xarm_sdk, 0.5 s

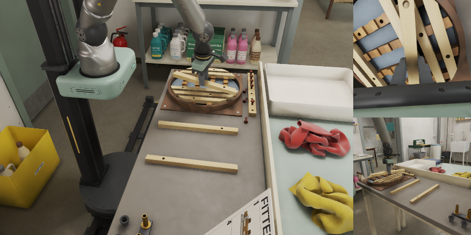R 464 40 90, 3 16 -99, -34 -93 -16, 20. Base. Camera 545 -972 703, -15 77 -62, 98 17 -2
arm.set_servo_cartesian([464.5, 40.3, 90.0, -170.6, 1.7, -19.9])
arm.set_gripper_position(155)
base.move(0.0, 0.0, 0.0)

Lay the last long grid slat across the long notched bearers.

arm.set_servo_cartesian([464.8, 147.9, 70.3, -170.0, 0.1, -0.1])
arm.set_gripper_position(0)
